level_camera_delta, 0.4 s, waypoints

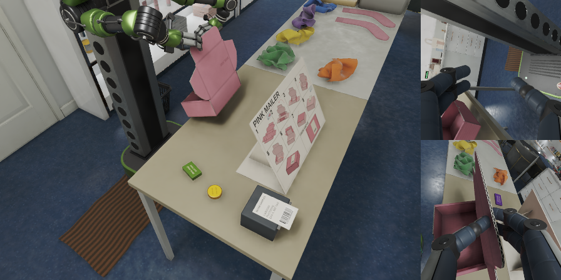R -71 504 938, 78 48 41, 63 -57 -53, 0, tips 0 -7 144, 12 7 146, -12 5 146. L -95 700 1349, -75 43 -50, 19 87 46, 56, tips 0 37 146, 12 -36 146, -12 -36 147. Base. Camera 1597, -4 73 68, 100 5 0

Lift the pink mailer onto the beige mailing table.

R595543419505509507501t500525485i500474484m500473483 L500500500500500500501t500500500i500500500m500500500
